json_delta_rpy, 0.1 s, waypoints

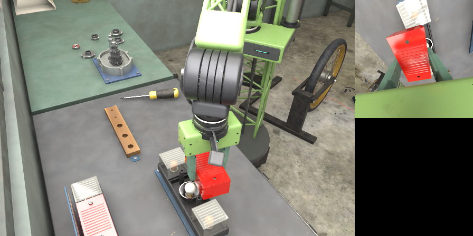R 990 230 1050, -1 0 -100, 72 -69 -1, 57. Base. Camera 1406 381 1566, -68 -36 -64, -47 88 0

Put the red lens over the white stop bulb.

{"arm": {"position": {"x": 17.7, "y": -28.6, "z": -29.6}, "rotation": {"roll": -0.1, "pitch": -0.1, "yaw": 5.3}, "grip": 0.50}, "base": {"forward": 0.0, "left": -0.1, "turn_left": 0.0}}
